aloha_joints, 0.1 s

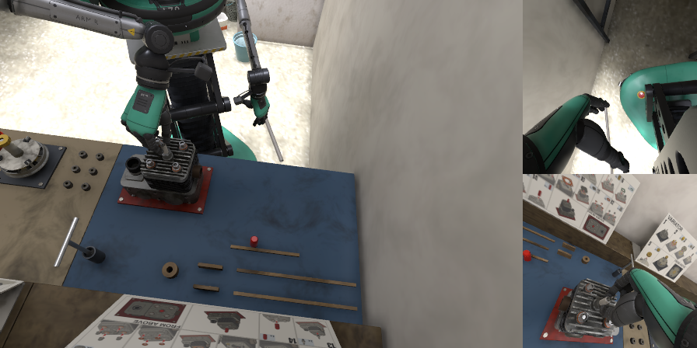R joints 127 30 -119 127 77 -89 134, 409 -96 988, 0 2 -100, 76 -65 -1, 5, tips 17 33 125, 17 60 126, 7 45 63, -10 43 56, -22 42 50. L joints -49 5 0 124 0 -75 34, 73 213 636, -59 -27 -76, -63 -43 65, 96, tips 15 12 123, 21 -106 124, 4 -106 125, -13 -107 122, -28 -104 102. Torso joints 268. Base. Camera 812 -29 1522, -44 20 -87, 31 95 6
[-0.849, 0.079, 0.003, 2.164, 0.008, -1.315, 0.589, 1.00, 0.015, 0.012, 0.123, 0.021, -0.106, 0.124, 0.004, -0.106, 0.125, -0.013, -0.107, 0.122, -0.028, -0.104, 0.102, 2.217, 0.518, -2.074, 2.215, 1.347, -1.546, 2.345, 0.05, 0.017, 0.033, 0.125, 0.017, 0.060, 0.126, 0.007, 0.045, 0.063, -0.010, 0.043, 0.056, -0.022, 0.042, 0.050, 0.268, 0.000, 0.000, 0.000]

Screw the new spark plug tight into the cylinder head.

[-0.848, 0.079, 0.002, 2.161, 0.007, -1.313, 0.590, 1.00, 0.015, 0.012, 0.123, 0.021, -0.106, 0.124, 0.004, -0.106, 0.125, -0.013, -0.107, 0.122, -0.028, -0.104, 0.102, 2.249, 0.731, -2.138, 2.358, 1.111, -1.278, 1.963, 0.13, 0.016, 0.027, 0.125, 0.016, 0.067, 0.125, 0.007, 0.045, 0.066, -0.010, 0.042, 0.059, -0.022, 0.041, 0.052, 0.269, 0.000, 0.000, 0.000]
